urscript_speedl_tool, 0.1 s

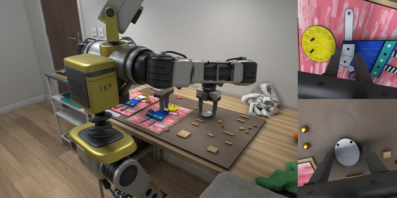R 280 519 1011, 0 100 0, 75 0 -66, 63. L 64 509 1053, 1 100 0, -66 0 -75, 27. Base. Camera 555, -1 40 92, 100 3 0

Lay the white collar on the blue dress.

speedl(in_tool([0.001, 0.002, 0.014, 0.00, 0.00, 0.00]), a=5) # right
rq_move(108) # right
speedl(in_tool([0.001, -0.001, 0.008, 0.00, 0.00, 0.00]), a=5) # left
rq_move(202) # left
set_base([0.000, 0.000, 0.00])
